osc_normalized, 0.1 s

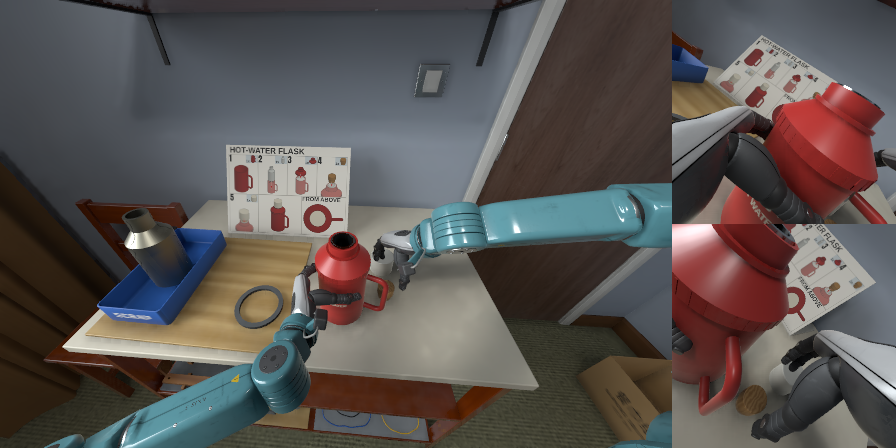R 467 -270 103, 0 0 -100, 100 7 0, 82, tips 15 -1 124, 21 96 126, 4 95 126. L 483 -140 111, 35 -90 -27, -93 -36 -1, 96, tips 16 19 120, 21 -97 127, 4 -96 127. Base. Head -20 37. Camera 175 -29 512, 75 -27 -61, -34 -94 0

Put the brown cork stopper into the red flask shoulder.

[-0.001, -0.002, -0.060, 0.011, -0.003, 0.039, -0.71, 0.000, 0.000, 0.000, 0.000, 0.000, 0.000, 0.000, 0.000, 0.000, 0.000, 0.000, 0.000, 0.000, 0.000, 0.000, -0.79, 0.000, 0.000, 0.000, 0.000, 0.000, 0.000, 0.000, 0.000, 0.000, 0.000, 0.000, 0.000, 0.000, 0.000]
